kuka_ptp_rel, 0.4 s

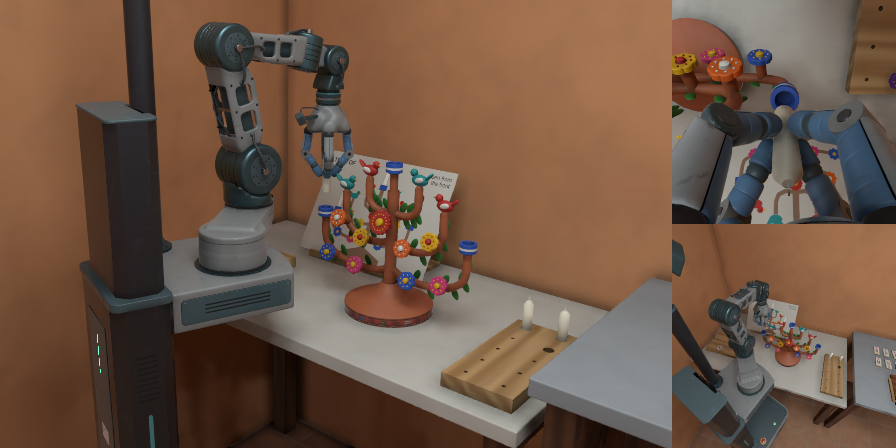R joints -53 43 -20 125 1 76 -54, 384 173 305, -1 -1 -100, 45 90 -1, 15, tips 0 -16 157, 17 0 157, 0 18 157, -17 0 157. Torso joints 575. Base. Camera -502 -1307 712, 50 81 -30, 85 -52 2

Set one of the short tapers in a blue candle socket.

PTP_REL {A1 -0.03, A2 -0.05, A3 0.15, A4 0.58, A5 -0.04, A6 -0.73, A7 0.13}
GRIP(0.6)
